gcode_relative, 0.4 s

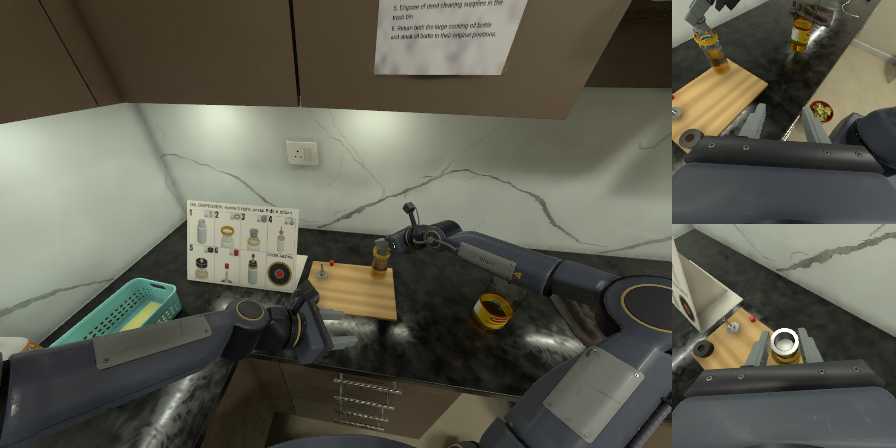R 622 -186 193, 66 43 -61, 55 -84 0, 40. L 316 -32 210, 29 -76 -58, -93 -37 2, 52. Base. Camera 59 -4 679, 80 -3 -59, -4 -100 0

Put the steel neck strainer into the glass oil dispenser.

T1 G91 G1 X0.3 Y0.1 Z-3.3 A-0.3 B0.3 C-6.5 S34.4
